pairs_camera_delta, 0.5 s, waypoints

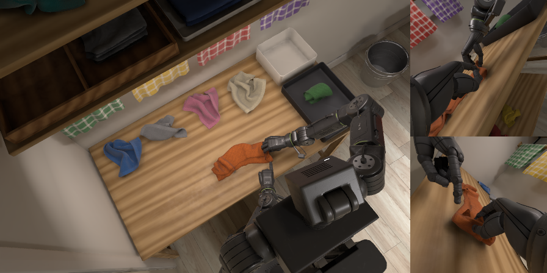R 291 68 1517, -28 37 89, -96 -5 -28, 4, tips 13 34 103, 18 50 105, 3 50 105, -11 48 102, -23 48 92. L 285 174 1476, 10 -1 99, 2 100 1, 0, tips 28 -65 79, 25 -92 102, 5 -34 54, -8 -32 49, -19 -32 46. Base. Camera 2288, -10 -36 -93

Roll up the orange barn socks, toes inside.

R: position x=-12 y=-4 z=-13 rotation rx=+0.5 ry=+19.4 rz=-7.7 grip=-4 thumb thumb_x=+1 thumb_y=+10 thumb_z=-3 index index_x=+0 index_y=-8 index_z=-2 middle middle_x=+1 middle_y=-4 middle_z=-1 ring ring_x=+0 ring_y=-3 ring_z=+0 little little_x=+0 little_y=-2 little_z=+0 | L: position x=-12 y=-1 z=+0 rotation rx=-0.1 ry=-0.2 rz=-0.4 thumb thumb_x=+0 thumb_y=+0 thumb_z=+0 index index_x=+0 index_y=+0 index_z=+0 middle middle_x=+0 middle_y=+0 middle_z=+0 ring ring_x=+0 ring_y=+0 ring_z=+0 little little_x=+0 little_y=+0 little_z=+0 | base forward=+0 left=+0 turn_left=+0.0
